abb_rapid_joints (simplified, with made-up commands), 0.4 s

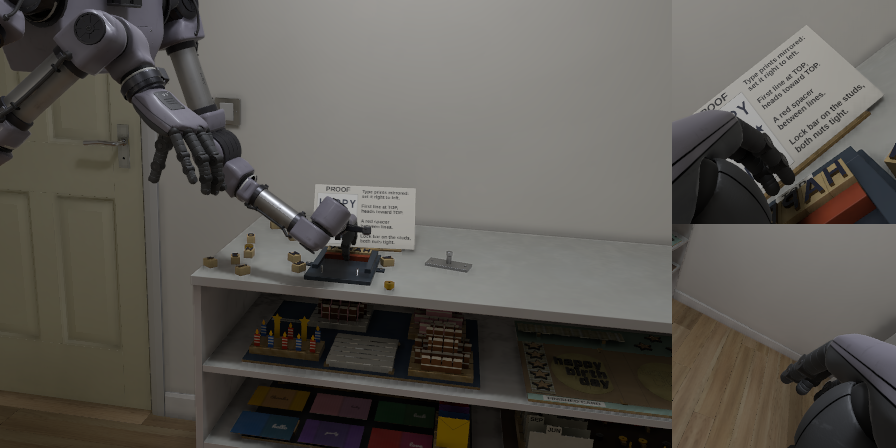R joints 12 36 131 -147 99 -157, 430 -247 345, 0 0 -100, 100 0 0, 96, tips 15 -12 123, 26 105 124, 5 106 125, -16 106 122, -40 102 103. L joints 12 5 49 -56 -86 121, 392 477 40, -11 42 -90, 23 -87 -44, 45, tips 15 -17 124, 23 -76 125, 5 -76 125, -11 -40 66, -27 -38 60. Torso joints 783. Base. Camera 1062 -1072 558, -40 88 -26, 90 42 4
T_ROB_R: MoveAbsJ [11.9,36.2,131.0,-147.2,99.0,-156.9], v10, fine, tool0;
T_ROB_R: g_MoveTo 96.0;
T_ROB_R: Set_thumb [15.0,-12.1,123.1];
T_ROB_R: Set_index [25.9,105.4,124.4];
T_ROB_R: Set_middle [5.0,106.3,125.3];
T_ROB_R: Set_ring [-16.1,106.2,121.7];
T_ROB_R: Set_little [-39.7,102.0,103.2];
T_ROB_L: MoveAbsJ [12.0,4.6,49.1,-56.0,-86.0,120.6], v10, fine, tool0;
T_ROB_L: g_MoveTo 44.7;
T_ROB_L: Set_thumb [14.8,-16.5,124.5];
T_ROB_L: Set_index [23.1,-76.0,125.1];
T_ROB_L: Set_middle [5.0,-76.5,125.2];
T_ROB_L: Set_ring [-11.3,-39.9,65.7];
T_ROB_L: Set_little [-27.1,-37.7,59.6];
Set_torso [783.3];
Set_base [0.0,0.0,0.0];

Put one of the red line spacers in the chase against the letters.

T_ROB_R: MoveAbsJ [12.0,36.1,131.0,-147.3,99.1,-156.9], v10, fine, tool0;
T_ROB_L: MoveAbsJ [11.6,4.4,50.7,-56.1,-86.8,119.6], v20, fine, tool0;
T_ROB_L: g_MoveTo 45.2;
T_ROB_L: Set_thumb [14.7,-16.5,125.4];
T_ROB_L: Set_index [23.4,-75.7,125.0];
T_ROB_L: Set_middle [5.0,-76.0,125.1];
T_ROB_L: Set_ring [-11.4,-39.9,65.6];
T_ROB_L: Set_little [-27.2,-37.7,59.3];
Set_base [-0.2,0.1,0.0];
